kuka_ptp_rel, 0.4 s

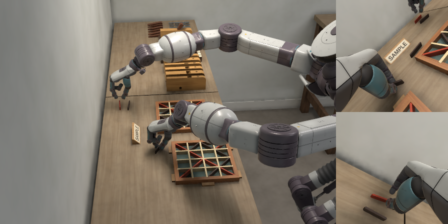R joints 131 41 -101 61 77 -49 33, 1041 -375 56, 8 0 -100, 99 -9 8, 5, tips 22 40 153, 24 76 155, 9 54 93. L joints 138 31 -111 96 66 -47 57, 862 2 21, 6 -3 -100, -93 37 -7, 0, tips 21 -47 153, 25 -69 155, 9 -54 88. Torso joints 311. Base. Camera 898 1373 1109, -5 -83 -55, -100 7 -2

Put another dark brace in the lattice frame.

R: PTP_REL {A1 0.02, A2 0.05, A3 0.00, A4 0.07, A5 -0.02, A6 0.00, A7 0.03}
R: GRIP(4.9)
L: PTP_REL {A1 0.52, A2 0.12, A3 0.37, A4 0.14, A5 0.75, A6 -0.50, A7 -0.49}
L: SET_middle({middle_x 0.0, middle_y 0.0, middle_z -1.8})
